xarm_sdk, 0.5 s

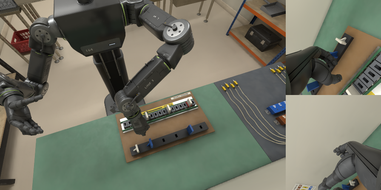R 484 -219 397, 36 93 9, 89 -32 -32, 81, tips 13 -10 103, 18 89 104, 3 90 105, -11 90 102, -24 88 86. L 526 72 121, -27 32 -91, -95 7 31, 25, tips 13 -20 105, 20 -58 105, 5 -58 105, -8 -33 56, -19 -34 49. Base. Camera 734 46 751, -50 11 -86, 31 95 -5
right.set_servo_cartesian([483.7, -219.4, 396.6, -75.0, -70.6, -35.6])
right.set_gripper_position(850)
right.move_thumb(12.5, -10.4, 103.3)
right.move_index(17.8, 89.0, 104.3)
right.move_middle(3.3, 89.6, 105.3)
right.move_ring(-10.5, 89.9, 102.2)
right.move_little(-23.6, 87.9, 85.8)
left.set_servo_cartesian([525.7, 72.4, 121.3, 161.2, 16.5, -99.6])
left.set_gripper_position(265)
left.move_thumb(12.8, -20.3, 104.8)
left.move_index(19.6, -58.2, 105.3)
left.move_middle(5.5, -57.8, 104.8)
left.move_ring(-8.4, -33.5, 55.7)
left.move_little(-18.5, -33.7, 49.3)
base.move(0.0, 0.0, 0.0)

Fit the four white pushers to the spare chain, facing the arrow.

right.set_servo_cartesian([483.6, -219.5, 396.8, -75.1, -70.7, -35.5])
left.set_servo_cartesian([573.5, 40.8, 122.4, 161.2, 2.6, -46.9])
left.set_gripper_position(260)
left.move_thumb(12.4, -20.4, 104.7)
left.move_index(19.5, -58.3, 105.2)
left.move_middle(5.5, -57.3, 104.7)
left.move_ring(-8.4, -33.5, 55.1)
left.move_little(-17.6, -32.7, 50.2)
base.move(-0.1, 0.1, 0.0)
